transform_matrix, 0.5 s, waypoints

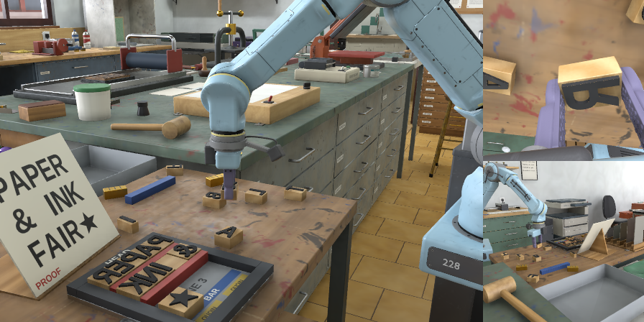R 412 -407 65, 0 1 -100, -82 -58 -1, 41. Base. Camera 1044 132 388, -74 -60 -30, -63 78 0
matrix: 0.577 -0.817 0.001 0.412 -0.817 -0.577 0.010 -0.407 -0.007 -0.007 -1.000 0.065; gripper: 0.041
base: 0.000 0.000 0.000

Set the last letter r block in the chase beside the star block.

matrix: -0.356 -0.935 0.002 0.522 -0.935 0.356 0.006 -0.352 -0.006 0.000 -1.000 0.064; gripper: 0.035
